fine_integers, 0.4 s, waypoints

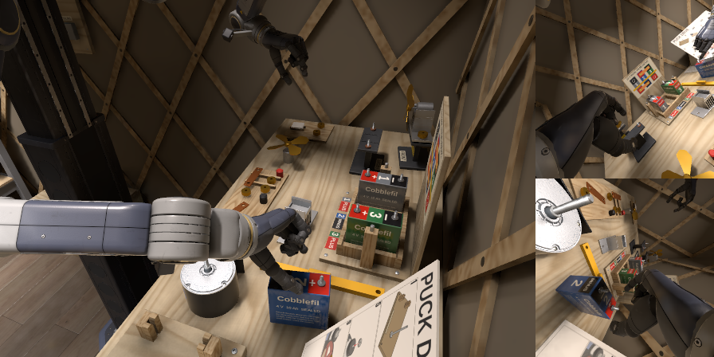R 529 -168 137, 63 12 -77, -19 98 1, 43, tips 15 7 124, 15 86 125, 6 44 74, -10 40 66, -21 39 60. L 364 345 260, 48 -21 -85, -78 35 -52, 31, tips 15 -15 125, 15 -78 125, 6 -43 74, -10 -41 66, -22 -39 59. Base. Camera 642 -532 574, -32 75 -57, 93 36 -5
52910,-16765,13673,-2270,24416,888,4314,1535,685,12444,1495,8626,12518,635,4372,7448,-985,3998,6624,-2133,3897,5980,36396,34530,26029,-15099,23195,-6502,3061,1519,-1511,12456,1499,-7818,12548,611,-4326,7416,-985,-4058,6563,-2162,-3870,5941,0,0,0

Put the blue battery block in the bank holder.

52840,-16801,13354,-2308,24370,794,4305,1532,695,12445,1524,8631,12541,635,4385,7405,-990,4045,6598,-2106,3935,5966,36373,34518,26015,-15098,23196,-6499,3035,1513,-1460,12457,1496,-7798,12546,612,-4378,7358,-989,-4069,6492,-2127,-3876,5862,0,5,1
